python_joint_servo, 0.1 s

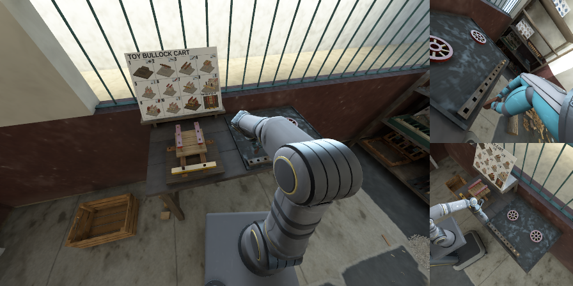R joints -6 6 2 117 -43 64 112, 427 -56 927, 0 -1 -100, 16 -99 1, 1, tips 14 30 104, 14 49 105, 5 38 53. Torso joints 479. Base. Camera 17 157 1447, 65 -2 -76, -3 -100 0
arm.servo_j([-0.102, 0.110, 0.042, 2.044, -0.757, 1.112, 1.948])
arm.gripper.move(0.001)
arm.move_thumb(0.014, 0.030, 0.104)
arm.move_index(0.014, 0.049, 0.105)
arm.move_middle(0.005, 0.038, 0.053)
torso.move(0.479)
base.move(0.000, 0.000, 0.000)

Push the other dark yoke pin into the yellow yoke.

arm.servo_j([-0.208, 0.107, 0.128, 2.030, -0.698, 1.243, 2.069])
arm.gripper.move(0.000)
arm.move_thumb(0.016, 0.043, 0.099)
arm.move_index(0.015, 0.036, 0.100)
